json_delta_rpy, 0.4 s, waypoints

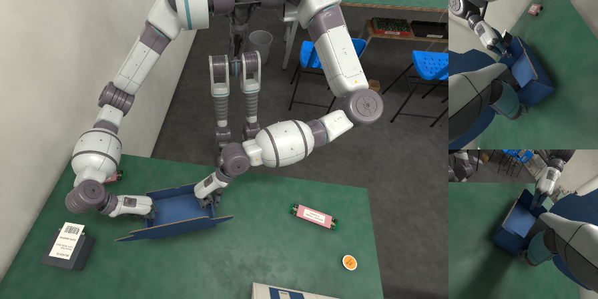R 637 -465 52, 20 0 -98, 3 100 0, 0, tips 22 49 152, 24 73 154, 9 55 79. L 625 -221 45, 36 6 -93, -13 99 1, 0, tips 21 -41 152, 25 -67 153, 9 -58 76. Base. Camera 897 -194 930, -50 6 -86, 15 99 -2

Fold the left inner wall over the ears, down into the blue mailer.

{"right": {"position": {"x": 0.5, "y": -1.2, "z": -3.1}, "rotation": {"roll": -0.1, "pitch": 0.2, "yaw": 0.1}, "thumb": {"thumb_x": 2.5, "thumb_y": 8.8, "thumb_z": -2.8}, "index": {"index_x": 1.1, "index_y": -9.7, "index_z": -3.0}, "middle": {"middle_x": 0.0, "middle_y": -0.5, "middle_z": 0.5}}, "left": {"position": {"x": -1.9, "y": 2.4, "z": -14.8}, "rotation": {"roll": -0.4, "pitch": -0.4, "yaw": 0.0}, "grip": 0.02, "thumb": {"thumb_x": 0.0, "thumb_y": 1.0, "thumb_z": 0.0}, "index": {"index_x": 0.0, "index_y": -1.0, "index_z": 0.0}, "middle": {"middle_x": 0.0, "middle_y": 0.1, "middle_z": 1.0}}, "base": {"forward": -0.1, "left": 0.0, "turn_left": 0.0}}
